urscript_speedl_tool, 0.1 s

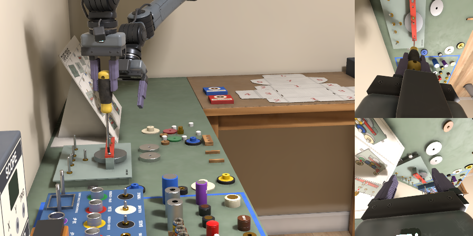R -159 399 1583, -11 84 -53, 97 -1 -22, 90. L -174 294 1336, -1 100 -1, 99 0 -15, 31. Base. Camera 526, 0 27 96, 100 2 0

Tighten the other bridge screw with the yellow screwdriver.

speedl(in_tool([0.000, 0.000, 0.000, 0.00, 0.00, 0.00]), a=5) # right
rq_move(10) # right
speedl(in_tool([0.000, 0.001, 0.000, 0.05, 0.02, -2.22]), a=5) # left
rq_move(254) # left
set_base([0.000, 0.000, 0.00])
